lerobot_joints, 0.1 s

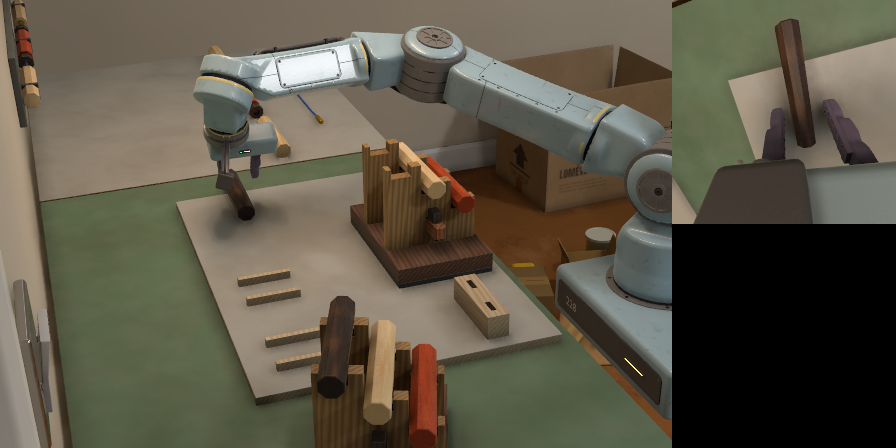R joints 53 73 83 65 -136 119 60, 647 -345 73, -1 -42 -91, -100 2 0, 40. Torso joints 441. Camera 906 1202 751, -24 -86 -45, -96 29 -4
{"j1.pos": 53.3, "j2.pos": 73.0, "j3.pos": 83.5, "j4.pos": 64.9, "j5.pos": -136.5, "j6.pos": 118.5, "j7.pos": 60.5, "grip.pos": 55, "t1.pos": 441.2}

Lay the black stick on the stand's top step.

{"j1.pos": 53.5, "j2.pos": 73.2, "j3.pos": 83.5, "j4.pos": 65.2, "j5.pos": -136.5, "j6.pos": 118.3, "j7.pos": 60.6, "grip.pos": 55, "t1.pos": 441.1}
